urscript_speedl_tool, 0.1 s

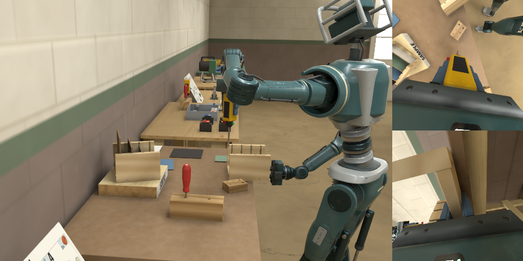R 292 670 1789, -100 0 -2, 0 100 -1, 18. L 136 325 1541, 0 100 0, 73 0 -68, 42. Base. Camera 680, 0 25 97, 100 -1 0

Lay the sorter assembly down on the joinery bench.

speedl(in_tool([0.000, 0.000, 0.000, 0.00, 0.00, 0.00]), a=5) # right
rq_move(181) # right
speedl(in_tool([0.000, 0.000, 0.000, 0.00, 0.00, 0.00]), a=5) # left
rq_move(181) # left
set_base([0.000, 0.000, 0.00])
